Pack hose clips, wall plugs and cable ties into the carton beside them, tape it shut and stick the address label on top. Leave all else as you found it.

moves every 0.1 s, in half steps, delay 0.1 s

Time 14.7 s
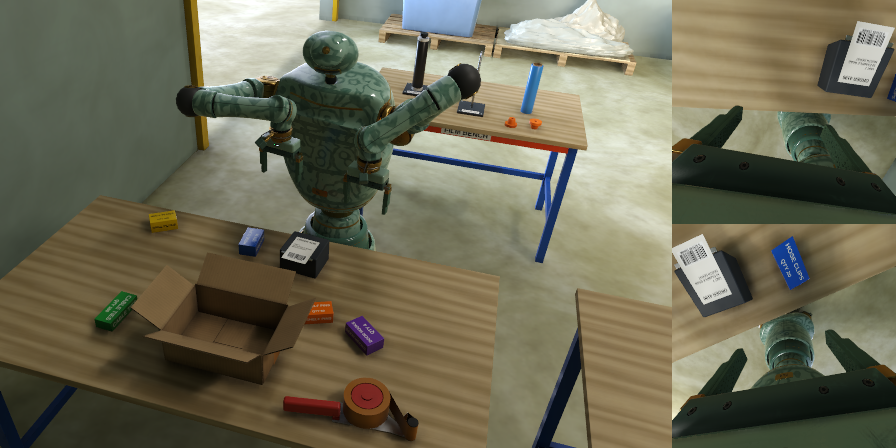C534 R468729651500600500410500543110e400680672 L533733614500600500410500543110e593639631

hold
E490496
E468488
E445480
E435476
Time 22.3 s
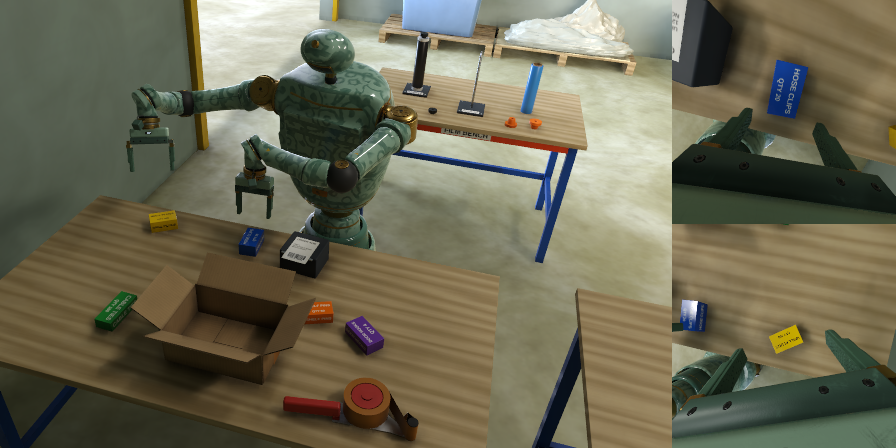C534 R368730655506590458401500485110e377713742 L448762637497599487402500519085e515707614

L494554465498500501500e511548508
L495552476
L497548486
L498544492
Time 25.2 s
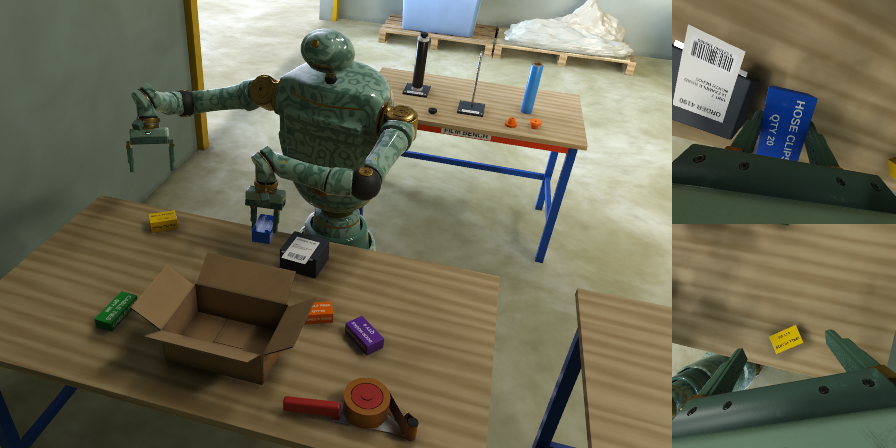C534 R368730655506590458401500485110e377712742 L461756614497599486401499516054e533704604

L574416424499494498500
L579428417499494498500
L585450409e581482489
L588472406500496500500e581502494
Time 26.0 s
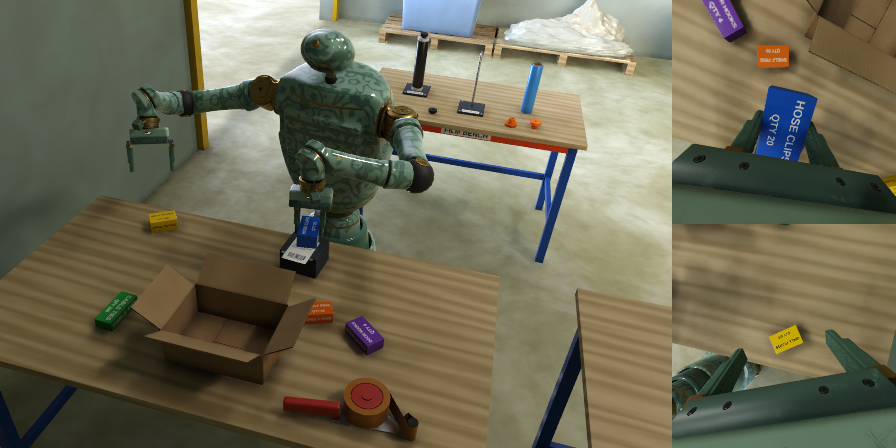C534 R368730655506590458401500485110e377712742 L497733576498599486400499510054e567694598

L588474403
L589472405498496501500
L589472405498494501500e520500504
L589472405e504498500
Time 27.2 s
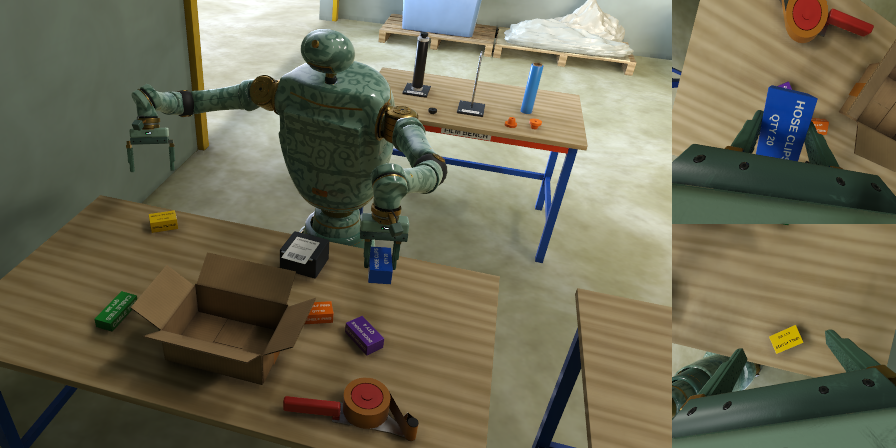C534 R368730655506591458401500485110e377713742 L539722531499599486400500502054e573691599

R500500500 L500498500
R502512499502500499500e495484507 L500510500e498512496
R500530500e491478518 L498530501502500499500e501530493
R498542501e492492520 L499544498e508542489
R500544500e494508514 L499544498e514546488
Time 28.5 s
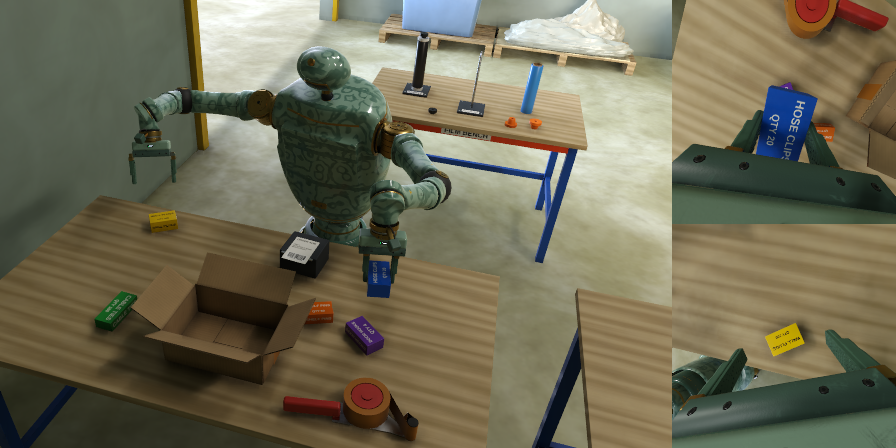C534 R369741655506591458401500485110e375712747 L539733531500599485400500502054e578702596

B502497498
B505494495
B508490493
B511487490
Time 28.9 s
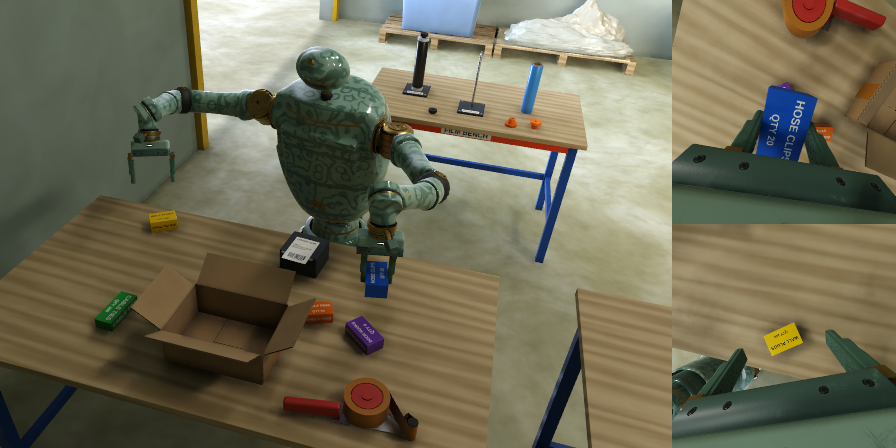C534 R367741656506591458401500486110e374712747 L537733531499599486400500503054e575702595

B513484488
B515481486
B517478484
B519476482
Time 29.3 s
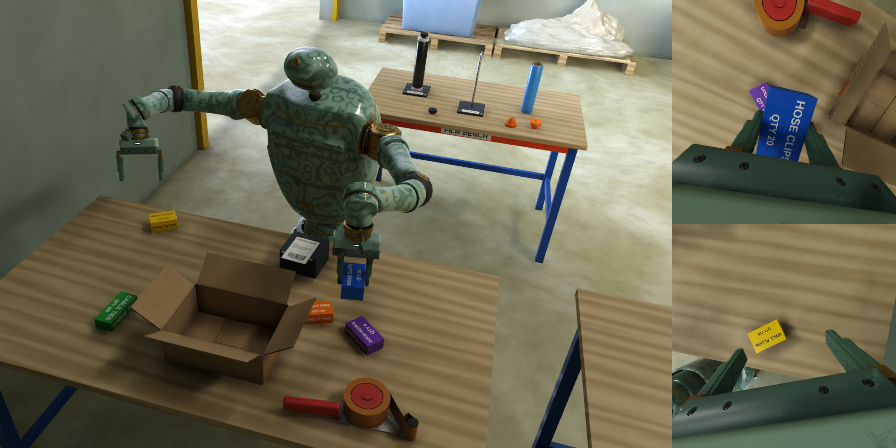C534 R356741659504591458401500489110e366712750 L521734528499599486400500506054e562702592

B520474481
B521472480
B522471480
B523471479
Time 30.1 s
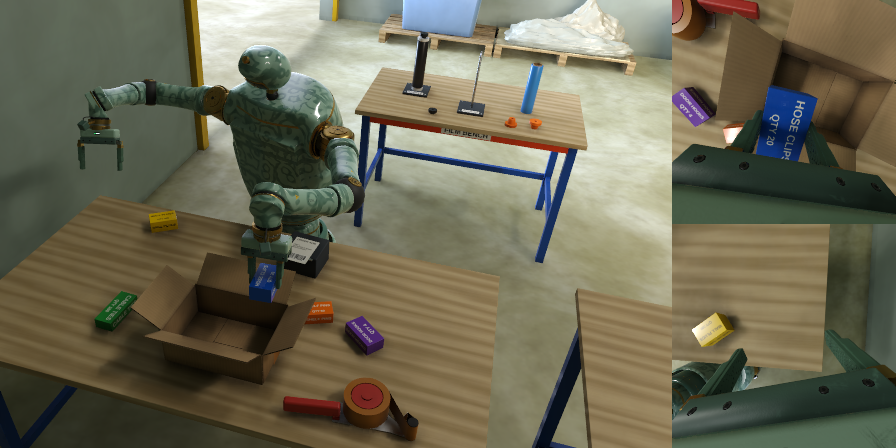C534 R319742674499591458400500501110e340712763 L467734524497599486402500518054e515702582

B519475482
B518477483
B516480485
B513483488
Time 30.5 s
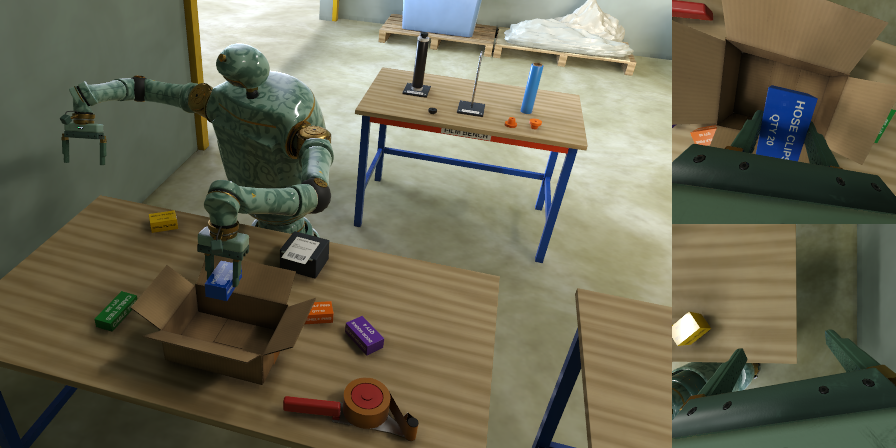C534 R303742683497591458400500507110e329712771 L442733525496599486403500524054e494702580

B511487490
B508490492
B505493495
B503497498
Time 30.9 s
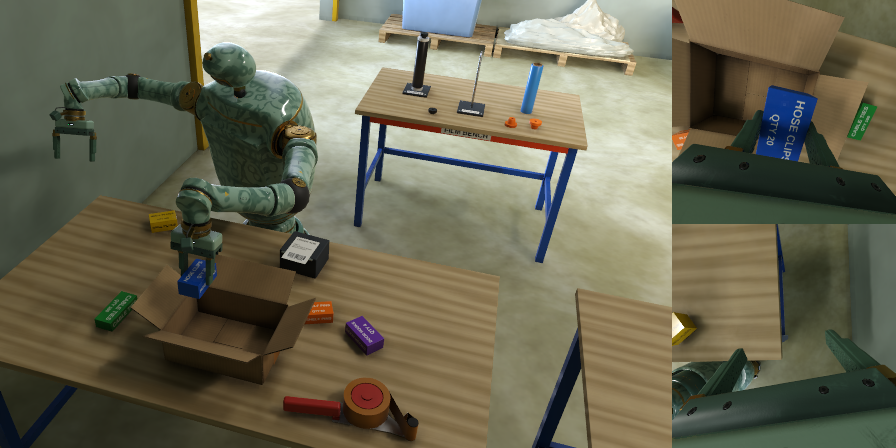C534 R294742688496591458401500510110e323712775 L428734525496599486404500527054e481702579

hold
hold
hold
hold
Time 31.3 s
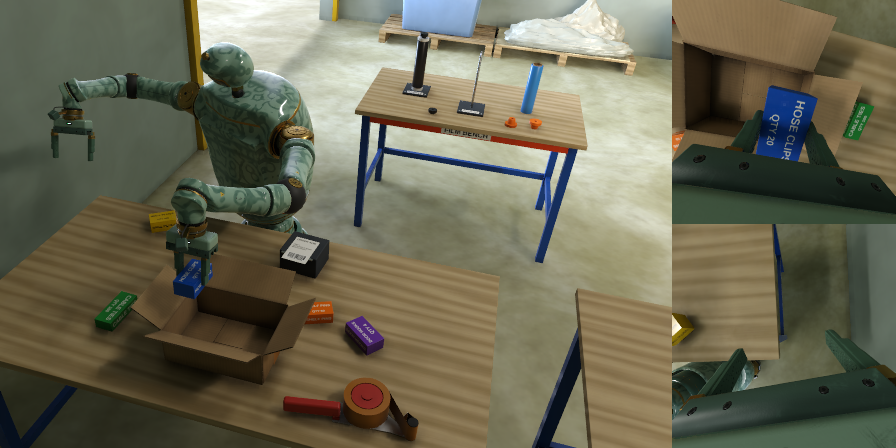C534 R293742688495591458401500511110e322712775 L426734525496599486404500527054e480702579

L501524502
L504554502
L507586502
L505604503500498500500
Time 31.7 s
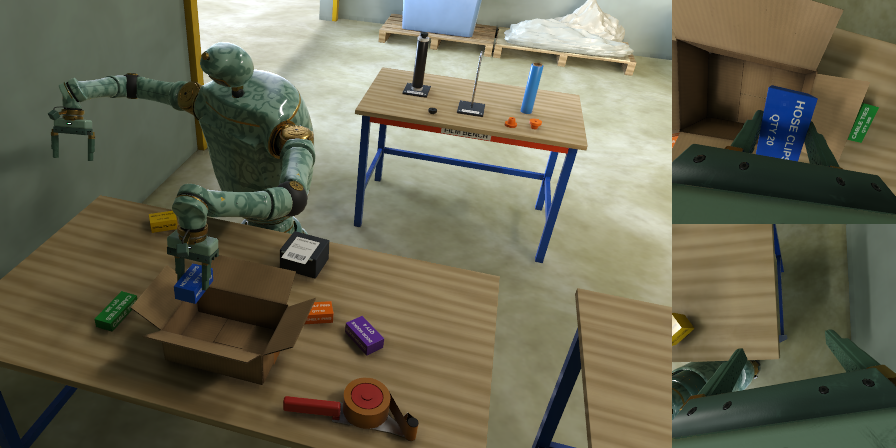C534 R293742688495591458401500511110e322712775 L426740526496599486404500527054e481705578

L505604503
L503594503
L501584502
L501574502
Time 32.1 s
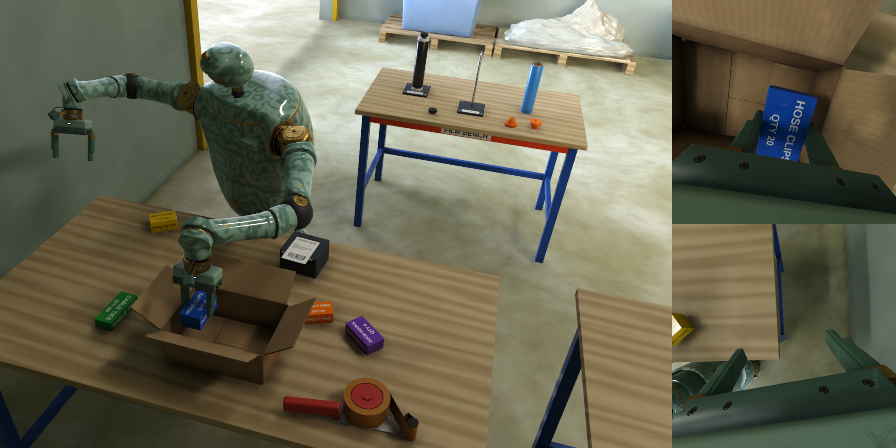C534 R293742688495591458401500511110e322712775 L427762526496599486404500527054e485716579

L501556502
L500538500
L500528500
L500524503500500500513
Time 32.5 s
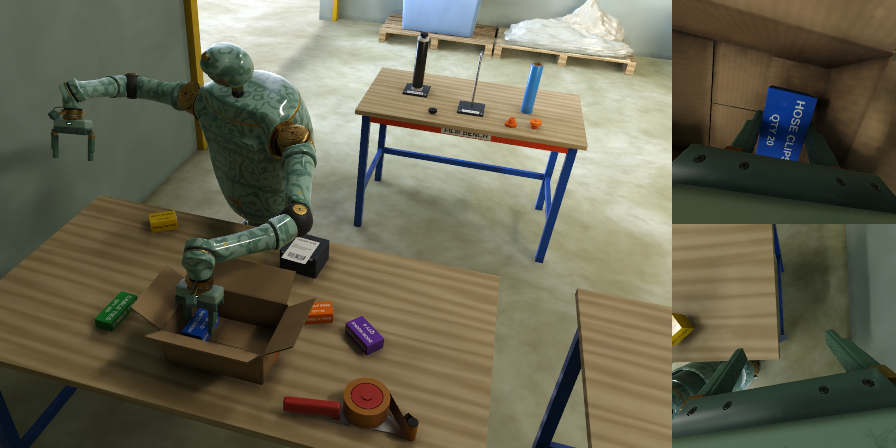C534 R293742688495591458401500511110e322712775 L427776526496599486404500527054e485723580

L500512503
hold
hold
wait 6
L501470502
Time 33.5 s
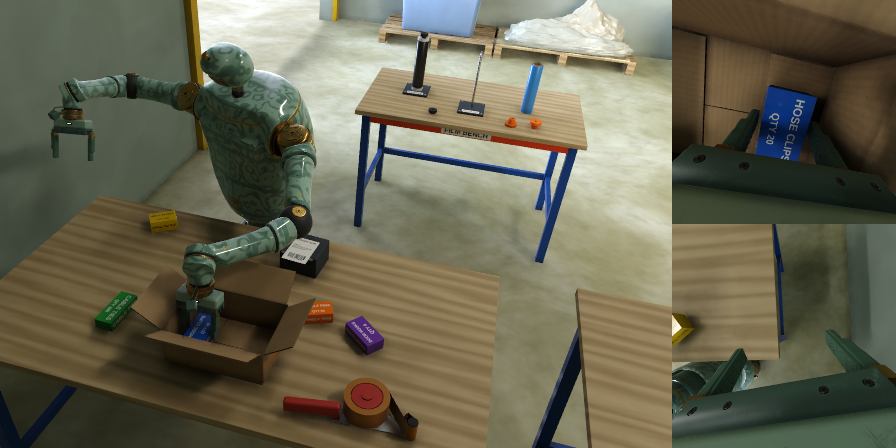C534 R293742688495591458401500511110e322712775 L427779526496599486404500527067e484724581

L501438502
L494406505
L484386512498500501500
L463382524496502501500
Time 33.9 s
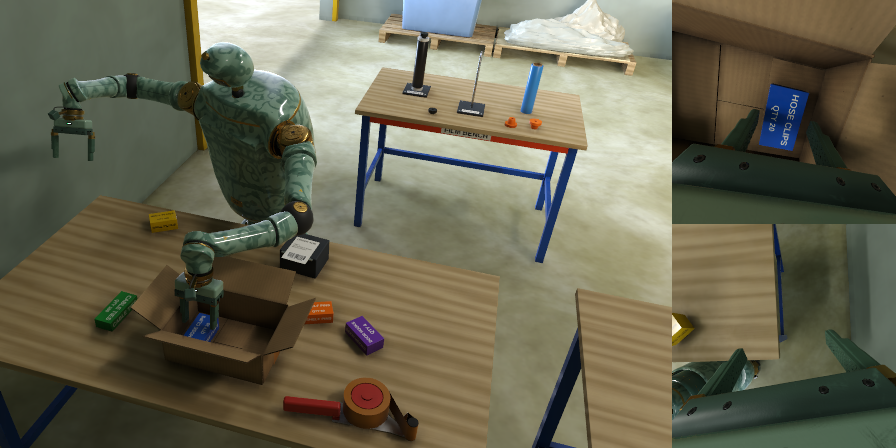C534 R293742688495591458401500511110e322712775 L427767526496599486404500527067e485719580

L443388536493502501500
L430398544491502502500
L423410548491502502513
L408440556491502502500
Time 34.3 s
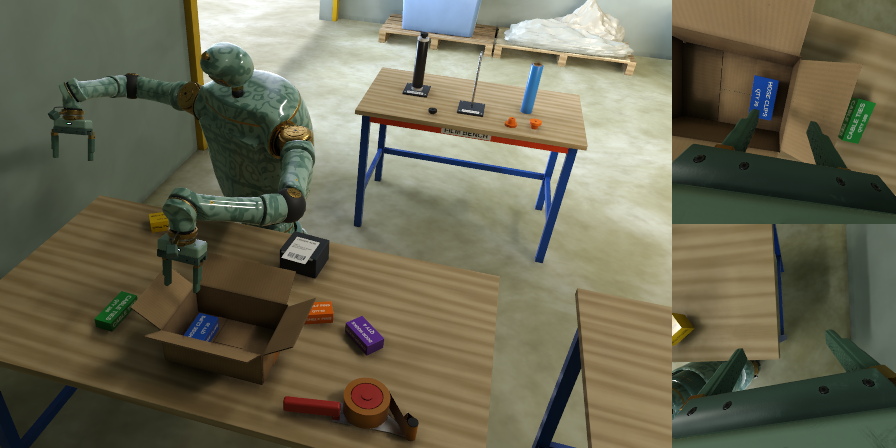C534 R293742688495591458401500511110e322712775 L415743533494598481404500528067e479708579

L396472563490502504500
L395506565490502504500
L399534561491502505500
L413568552491502505500
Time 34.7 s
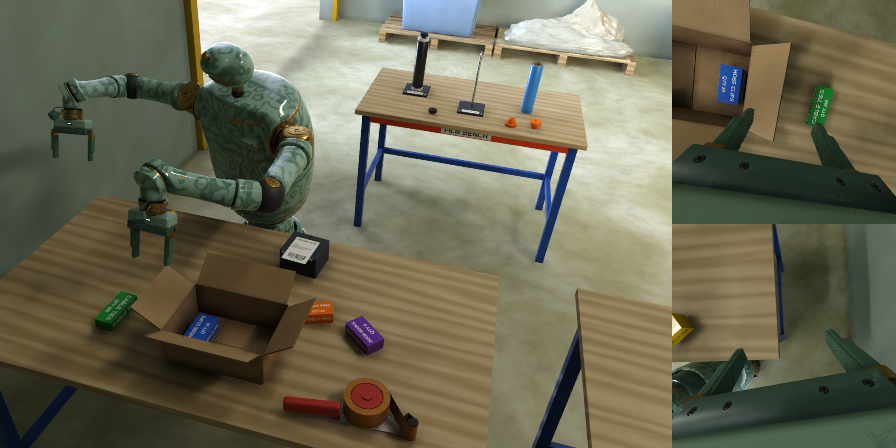C534 R293742688495591458401500511110e322712775 L393736546492596473404500529080e464703580

L426590546490502504500
L439596537491504502500
L450586530493504504500
L464564523495502504500
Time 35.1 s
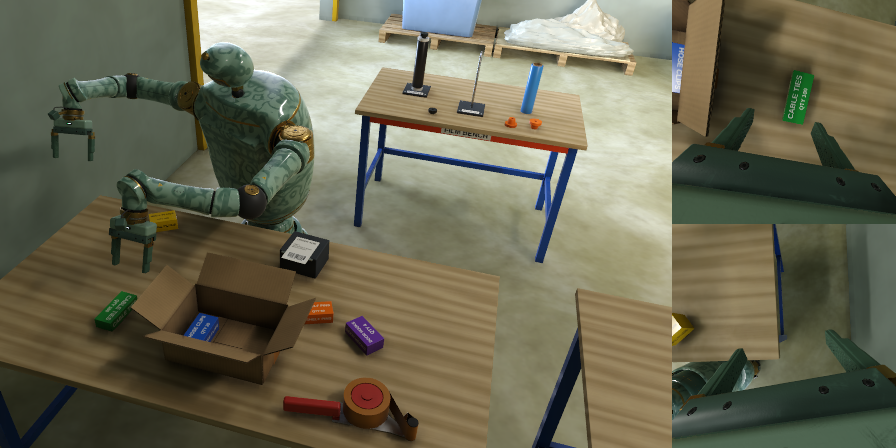C534 R293742688495591458401500511110e322712775 L376753556490594467405501531080e452713584

L478542514497500503500
L490522506
hold
hold
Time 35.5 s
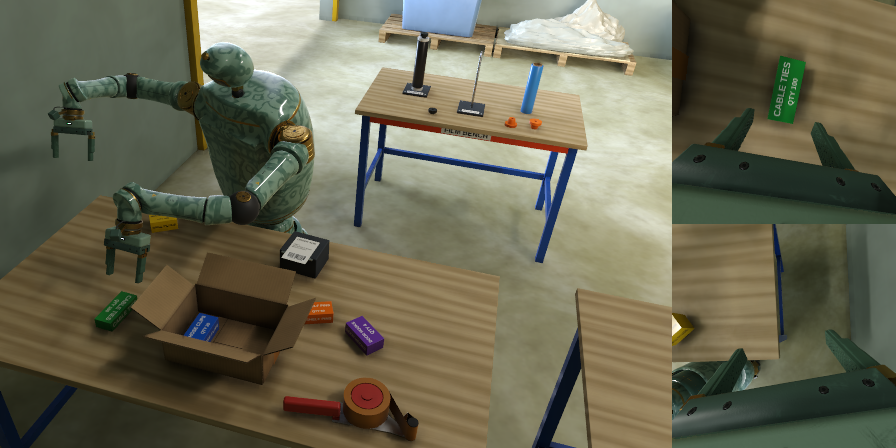C534 R293742688495591458401500511110e322712775 L370763560489593465405500531080e448718587

hold
hold
L493516480
L488532458
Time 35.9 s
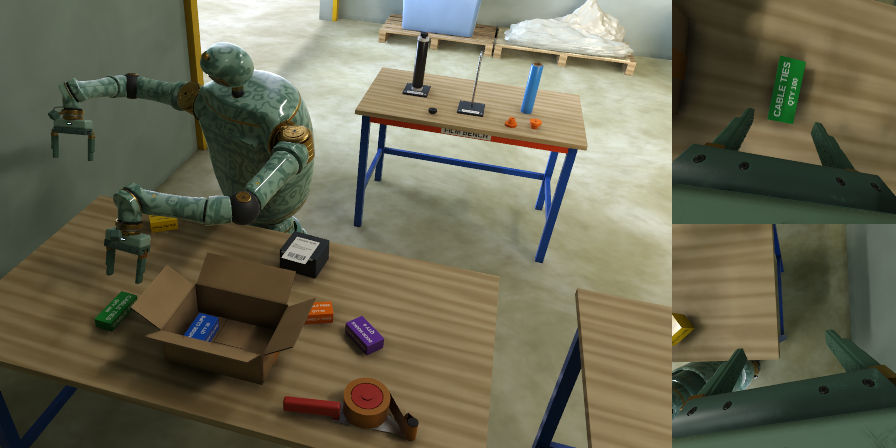C534 R293742688495591458401500511110e322712775 L370764559488593465405500532080e448718587

L485542455
L486544459
L488548468
L492548475
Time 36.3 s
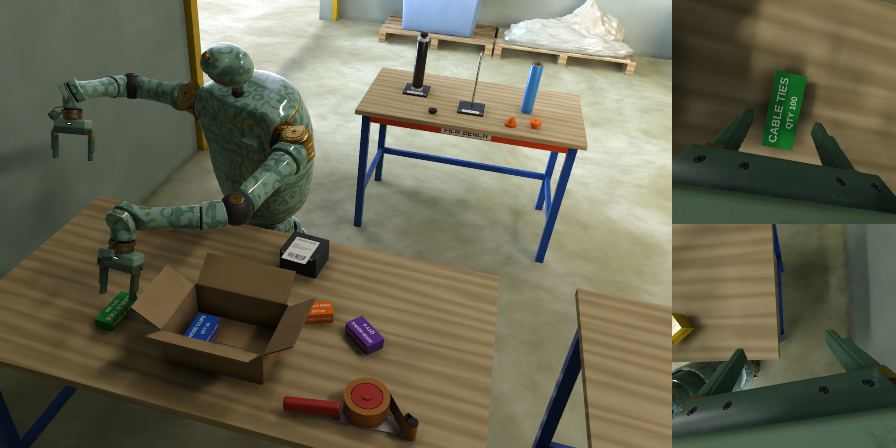C534 R293742688495591458401500511110e322712775 L367775549489593465405500531080e442722591

L494544481
L495536485
L498520491
L500504497498500501500
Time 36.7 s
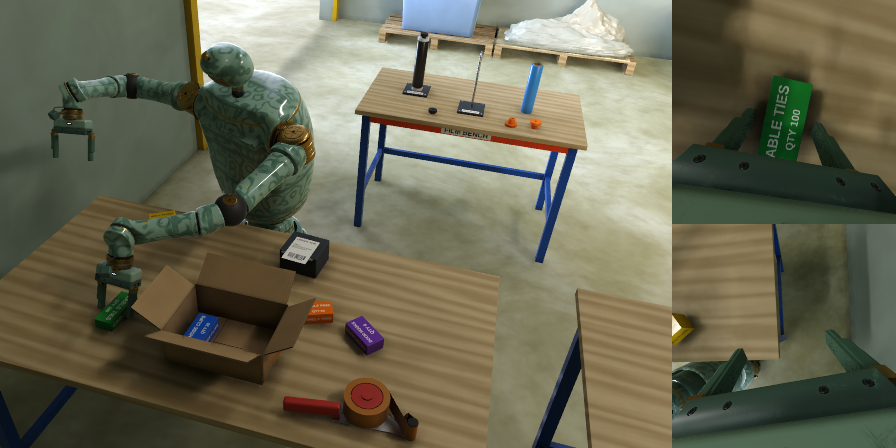C534 R293742688495591458401500511110e322712775 L366782546489593465405500532080e438725594

hold
L501498502498500501471
hold
hold
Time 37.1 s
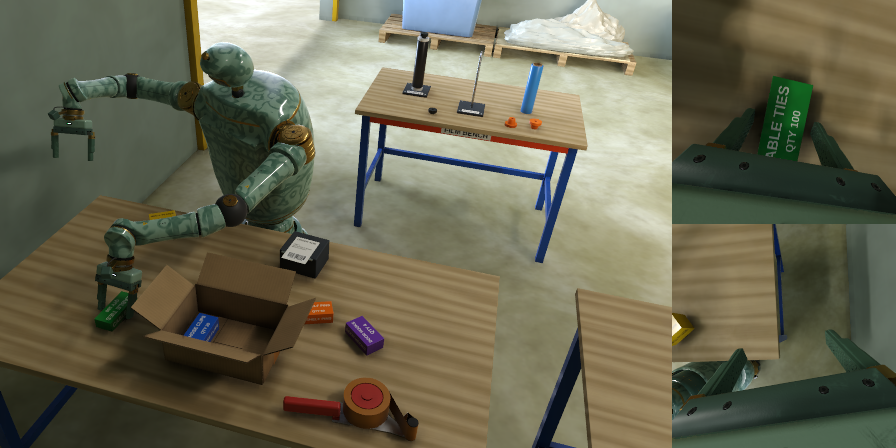C534 R293742688495591458401500511110e322712775 L366783546488592464405500532051e439725594

hold
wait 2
L500498500500500500497
hold
L500498500500500500497
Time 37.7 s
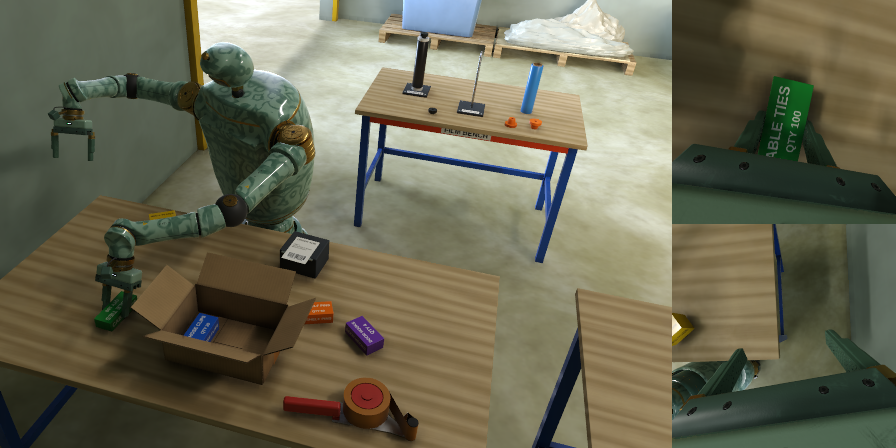C534 R293742688495591458401500511110e322712775 L366783546488593464405500532050e439725594

hold
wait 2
L504472507
L509440513
L525406508502500499500e535462470
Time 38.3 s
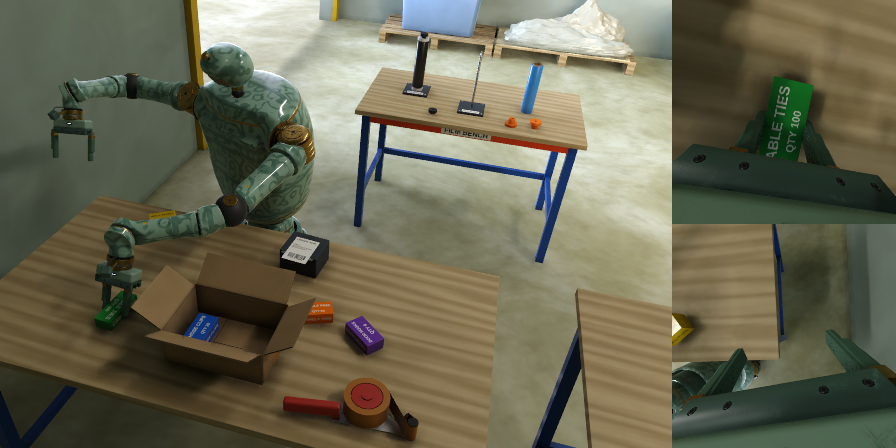C534 R292742688495591458401500511110e322712775 L366781546488593464405500532049e439725593

L541386499e544448465
L553378488504500499500
L560378480504498499500
L563380475506498498500
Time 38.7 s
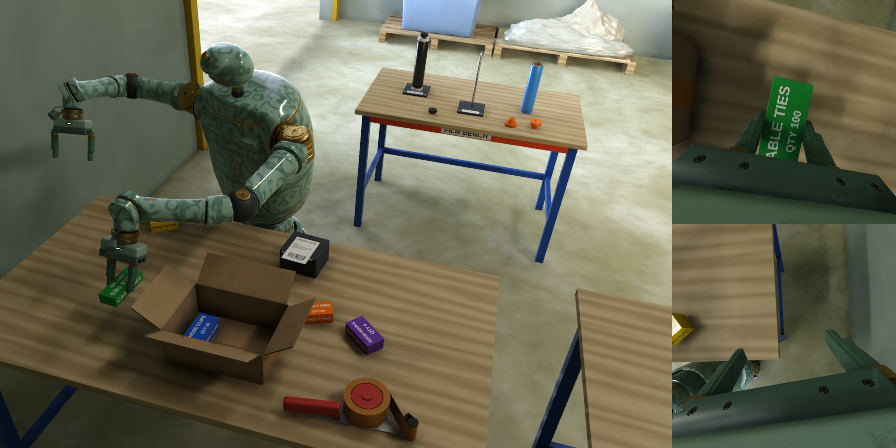C534 R293741688495591458401500511110e322712775 L373758546488593465405500532049e449715586

L566384472506498498500
L575390470506498498500
L586400468506498498500
L602434459504498499500
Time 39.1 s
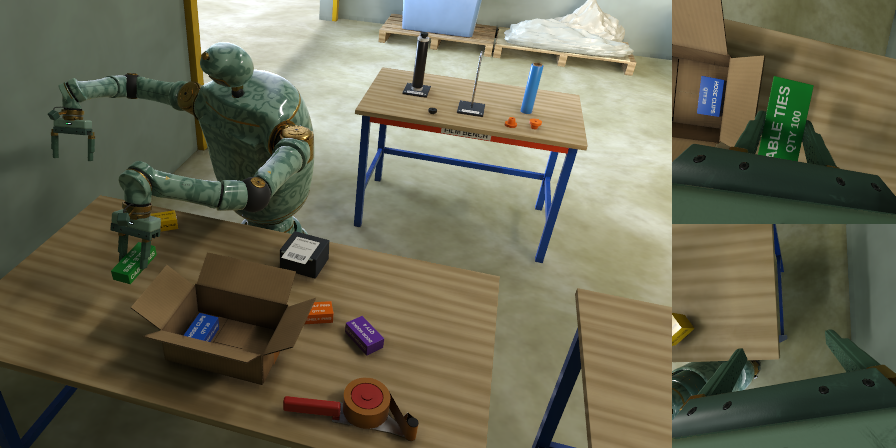C534 R293742688495591458401500511110e322712775 L388734540490595469405500530049e458703582

L617470452504498499500
L626494447506498498500
L623510450506498498500
L617532452
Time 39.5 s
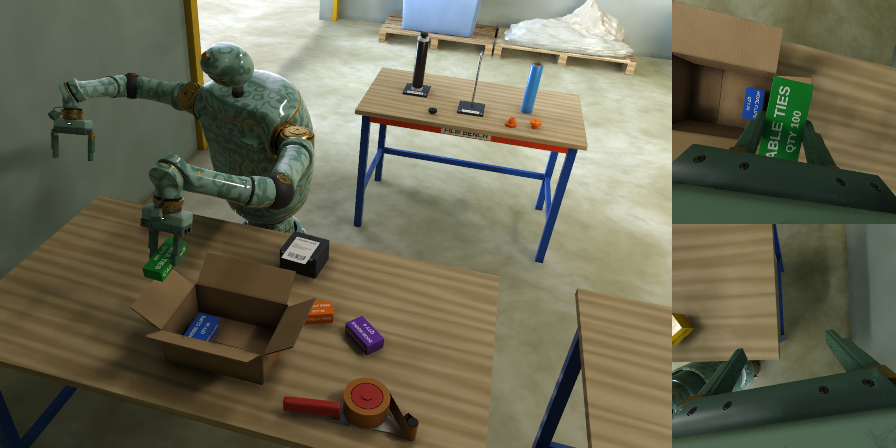C534 R293742688495591458401500511110e322712775 L412725530491596473404499529049e474700579

L610552456503498497500
L598560460505496496500
L582558466
L560544475503498500500
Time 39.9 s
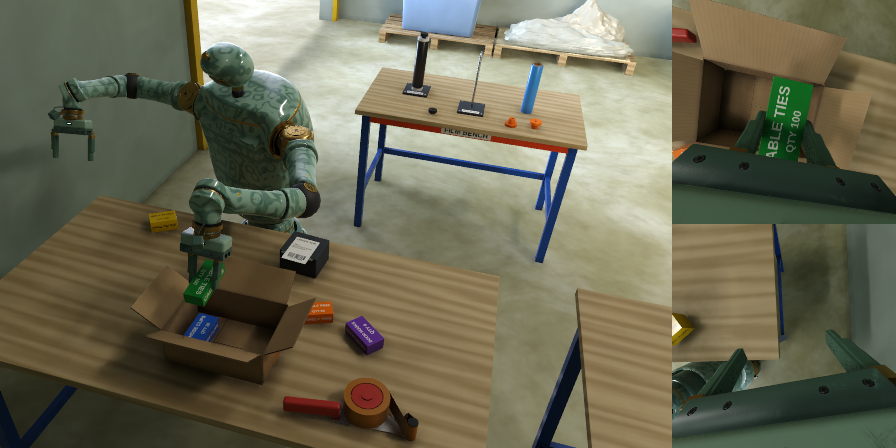C534 R293741688495591458401500511110e322712775 L436735520493597476404500527049e491706579

L541528483
L520514493
hold
hold
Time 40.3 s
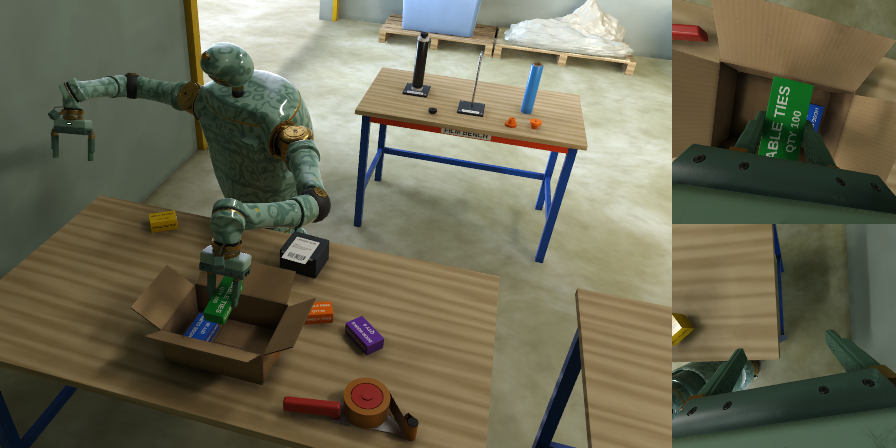C534 R293741688495591458401500511110e322712775 L445743516493597477404499527049e496709580

L501498502
L501502502
L500520500
L499544498
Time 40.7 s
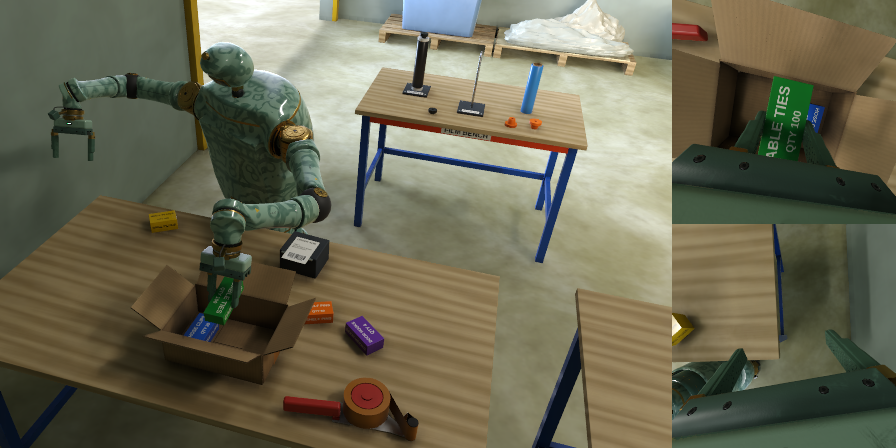C534 R293742688495591458401500511110e322712775 L445743516493597477404499527049e496710580

L497570497499500498500
L498586494
L497590497
L500584500
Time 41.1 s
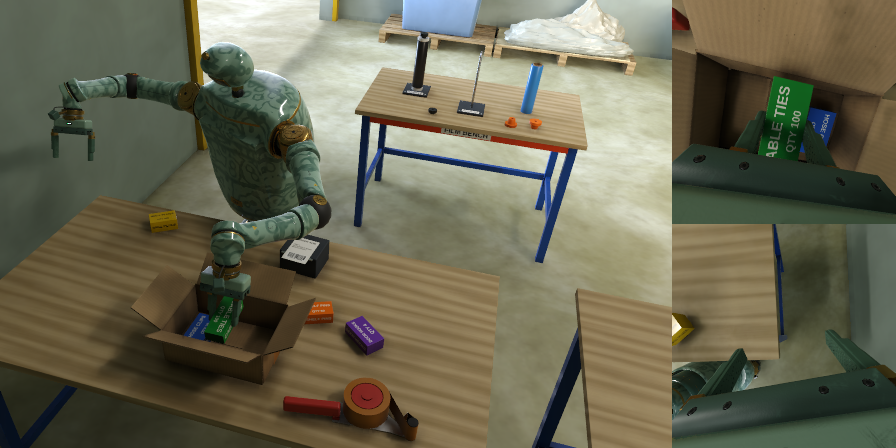C534 R293742688495591458401500511110e322712775 L445760515494597477404501527049e497716581

L501574502
L501562502
L500546500
L500532500
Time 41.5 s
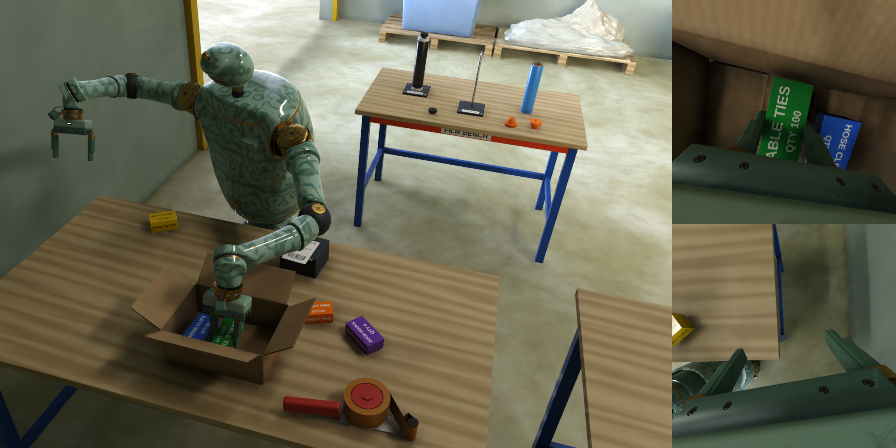C534 R293742688495591458401500511110e322712775 L445776515494597476404501527049e497722582

L500524503
L501522502500500500513
L501512502
hold
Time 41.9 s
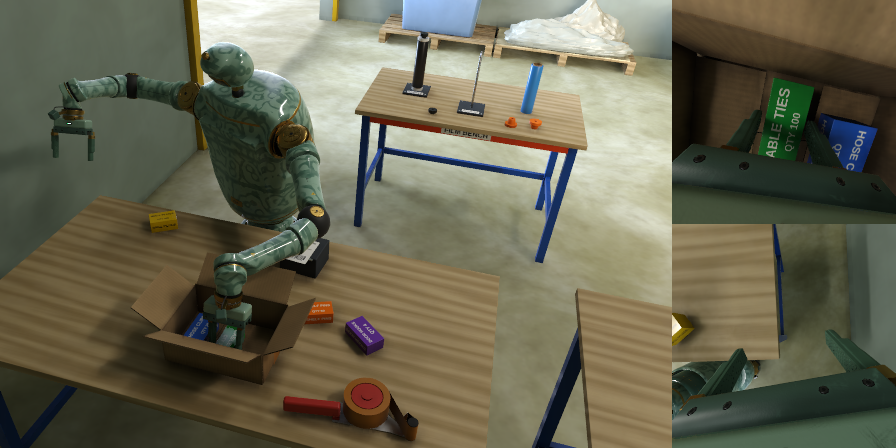C534 R293741688495591458401500511110e322712775 L445781516494597476404501527062e496725583

hold
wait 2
L500472500
L500440503
L496408514500502500500
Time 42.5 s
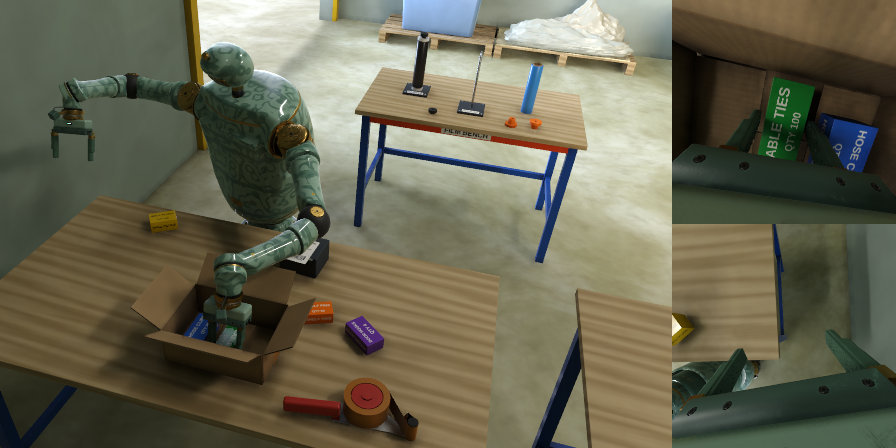C534 R293742688495591458401500511110e322712775 L445779516494597477404501527062e497724582

L489392530502506499500
L474398562502512499500
L461418589502520499523
L454428603503522497500e513466500
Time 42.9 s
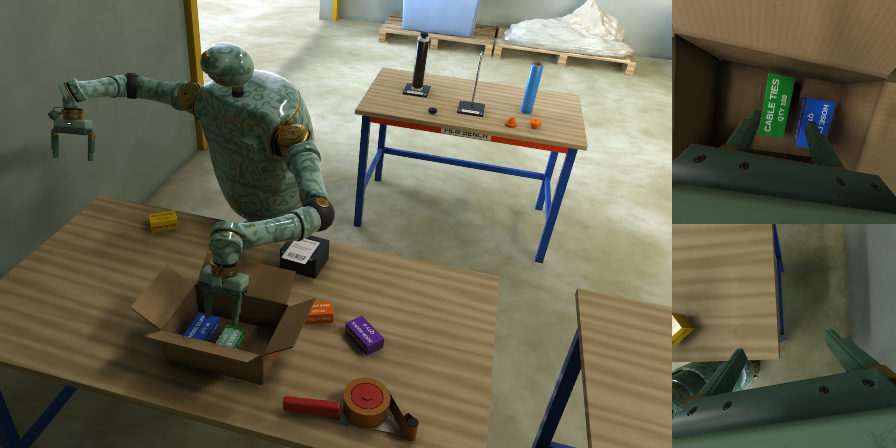C534 R293742688495591458401500511110e322712775 L442758523493597477405501531062e500717582

L452430607503522497500
L452436610503522497500
L452442613506522498500
L449450615506524498500
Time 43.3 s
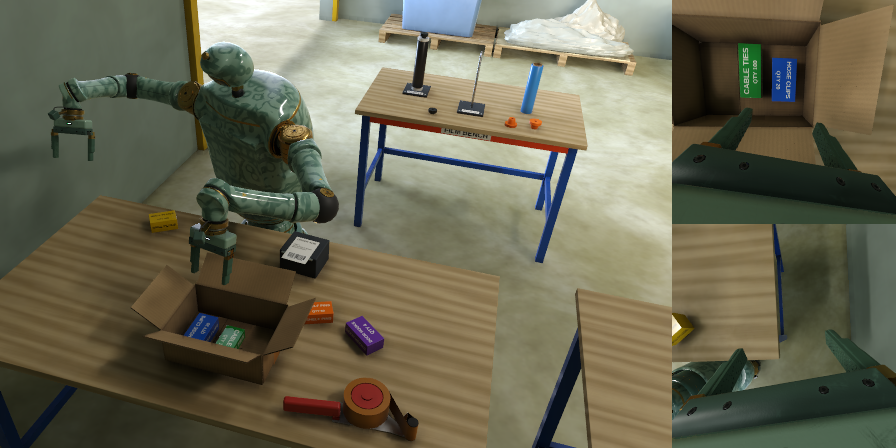C534 R293742688495591458401500511110e322712775 L431743545491597479411502546085e501710581

L447460619503524497500
L446478621503522497500
L444490625504522499500
L444498625504522499500
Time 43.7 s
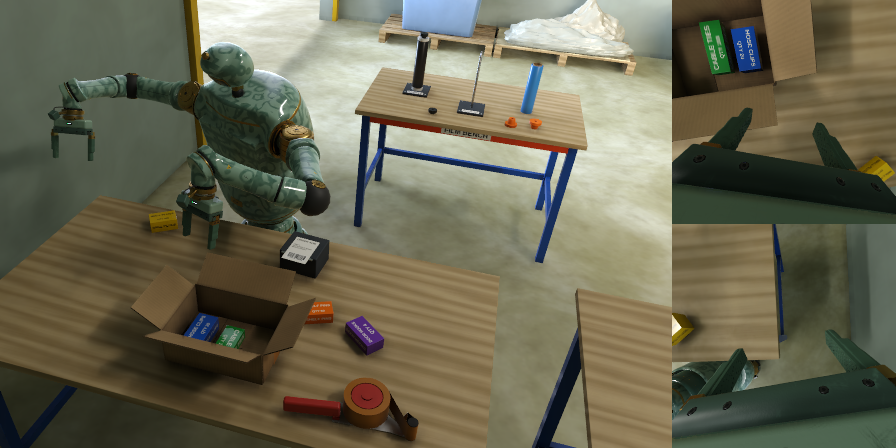C534 R293742688495591458401500511110e322712775 L420735570489598482421502561085e494703580

L444500625503522497500e424484494
L445502626503524497500e412486499
L445506626504524499500e407486506
L445516624504522499500e401494511
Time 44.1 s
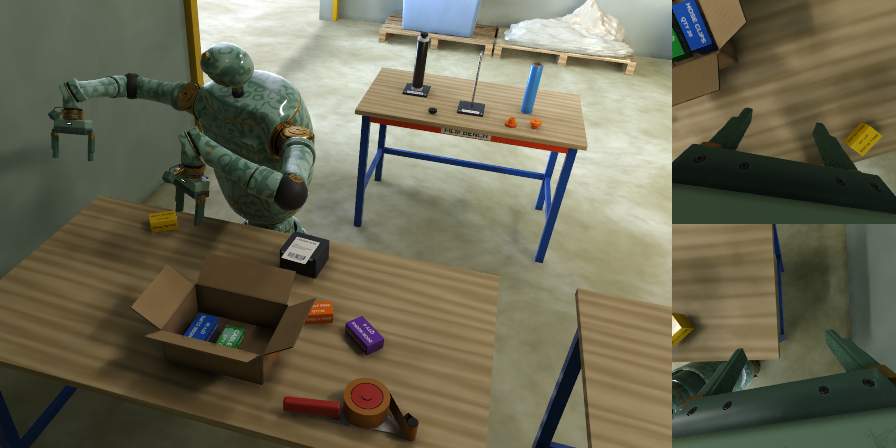C534 R293742688495591458401500511110e322712775 L407734597488598486432502573085e478699579

L447530622504522499500e397508518
L447544617504524499500e396522526
L447552617504524499500e395530535
L450558614504522499500e396542542
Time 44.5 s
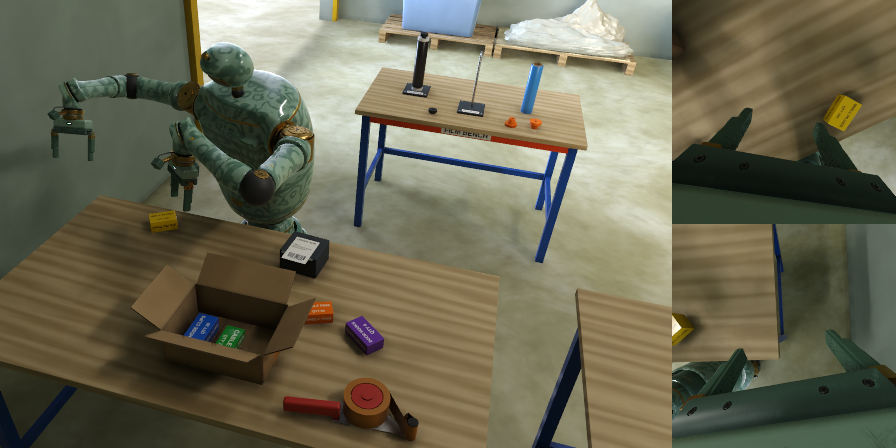C534 R293742688495591458401500511110e322712775 L395740623487599490445502584085e456700583

L451560611504522499500e401550551
L454558603503520500500e414552553
L461550589503518500500e429548553
L472538569503514500500
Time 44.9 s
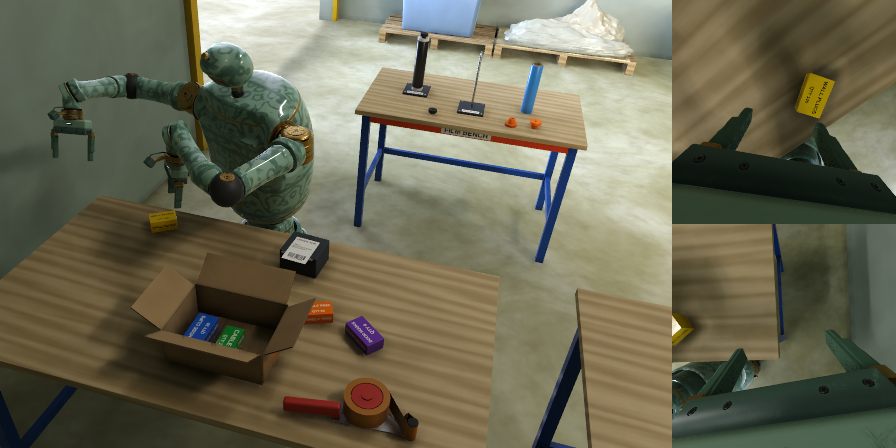C534 R292742688495591458401500511110e322712775 L384753646487599493459501591085e435709593

L481524545503510500500
L491512526
L498504510501502502500
hold
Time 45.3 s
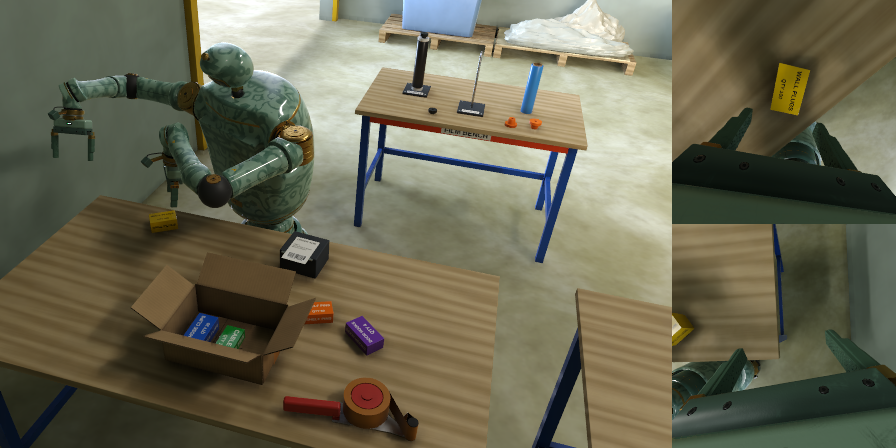C534 R293742688495591458401500511110e322712775 L380759656488599495466500594085e427714600

hold
L485520497
L469542495
L465554493e497556518
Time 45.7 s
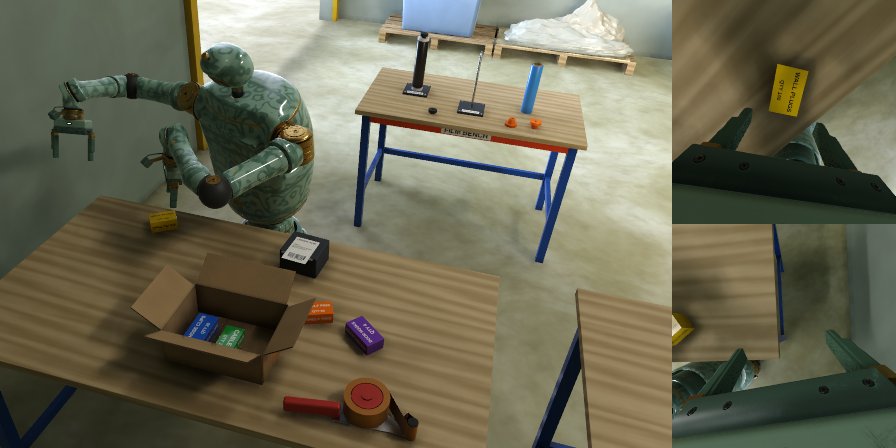C534 R293741688495591458401500511110e322712775 L378761656487599496466500594085e427716600

L465556493e500560518
L475554495
L485552497
L490544498
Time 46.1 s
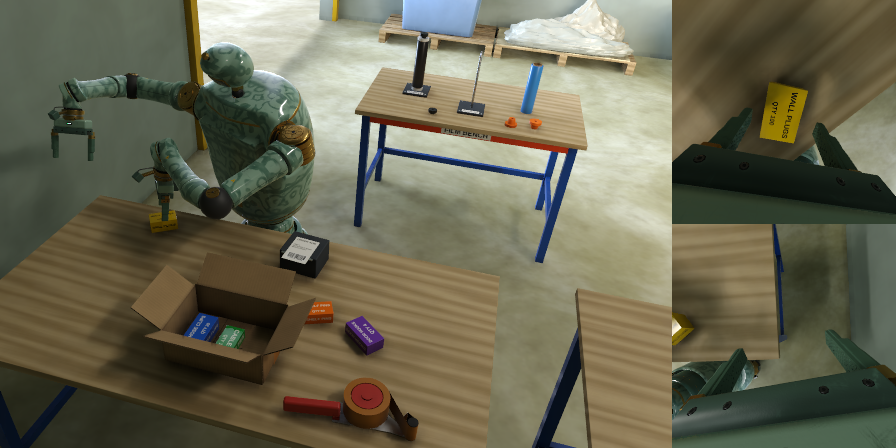C534 R293742688495591458401500511110e322712775 L372773655488599496466500594085e427727604

L496534498500498503500
L499520498
hold
hold
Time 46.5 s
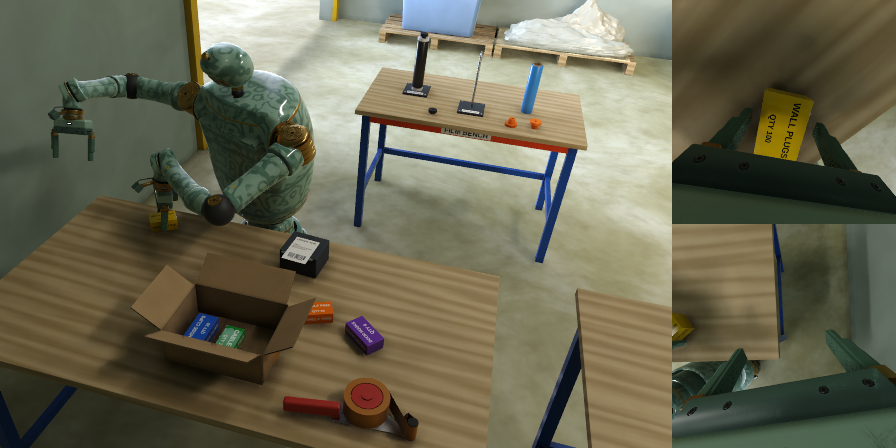C534 R293742688495591458401500511110e322712775 L370781654487599495466500594085e428733606

L501498502500500500471
hold
hold
hold
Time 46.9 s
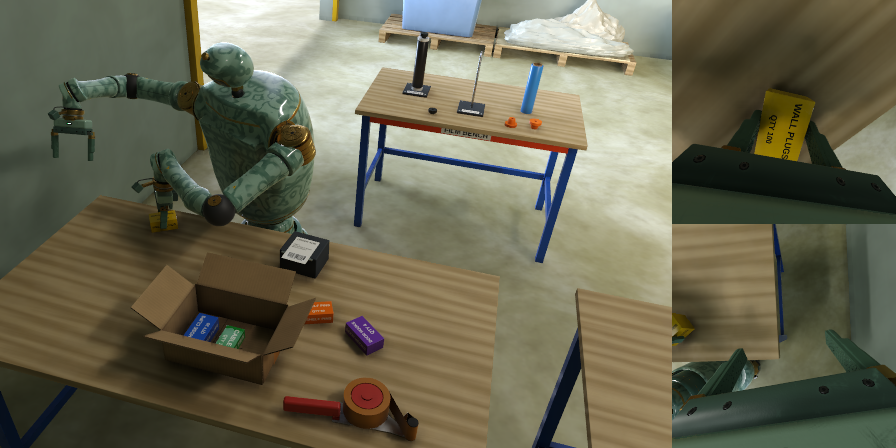C534 R293742688495591458401500511110e322712775 L370781654487599495466500594056e428733606

hold
hold
L500498500500500500497
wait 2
L501500502500502500497
hold
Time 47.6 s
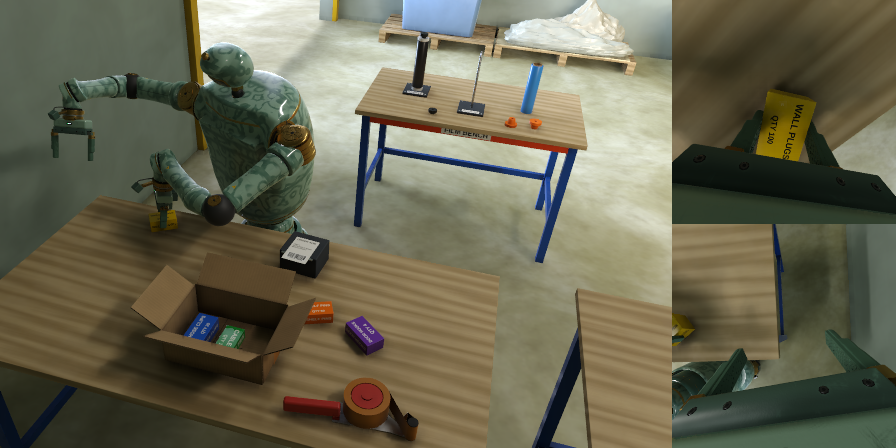C534 R293742688495591458401500511110e322712775 L370781654487599495466500594055e428733606

L501500502500500500500
hold
hold
L508474491500498500500
L517448477500494500500e509464474
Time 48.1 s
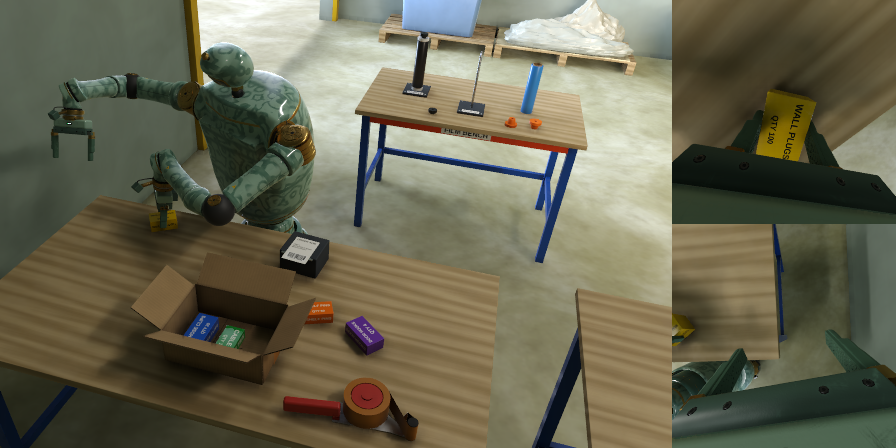C534 R293742688495591458401500511110e322712775 L370781654487599495466500594054e428733606

L533426453500488500500e526446454
L548412430500484500500e546428440
L554406419500480500500e560418435
L557406419500480500500e567418440
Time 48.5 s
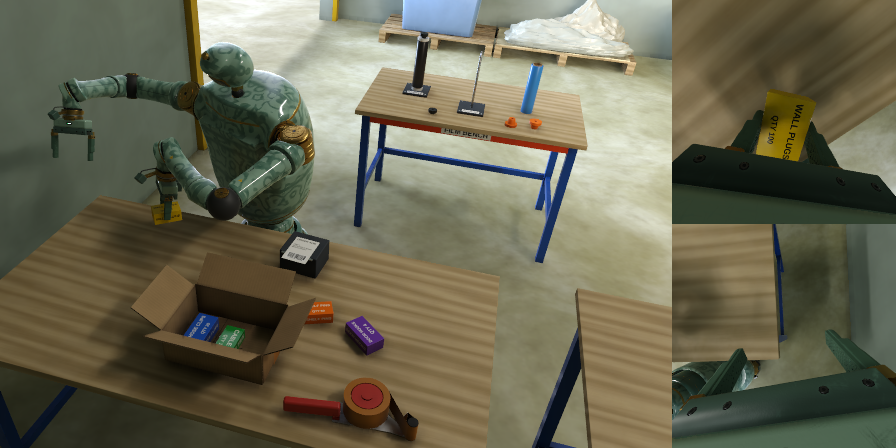C534 R293741688495591458401500511110e322712775 L378764642487599494457500590054e434722596

L557406419500480497500e572420449
L557406416500478497500
L559410412499478498500
L563418408499480498500
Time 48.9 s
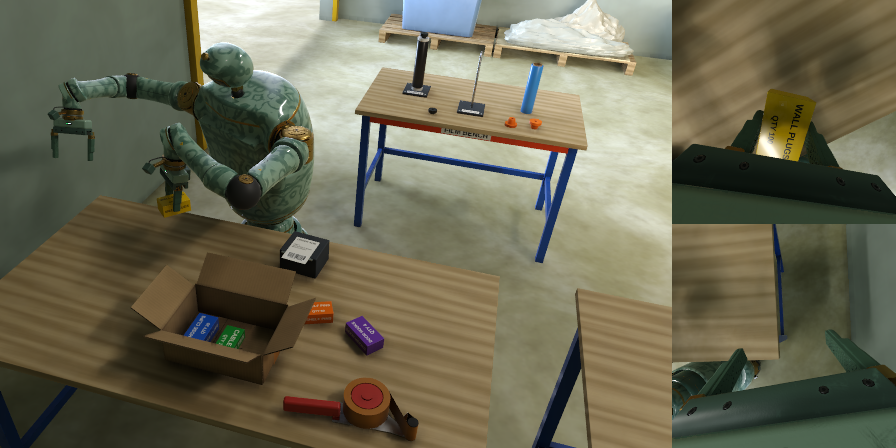C534 R293742688495591458401500511110e322712775 L390744624488599493443499582054e450705585

L568432402499478498500e604460476
L571448396500478500500e605480484
L573470389500478500500e603496491
L576486387499478498500e604510495
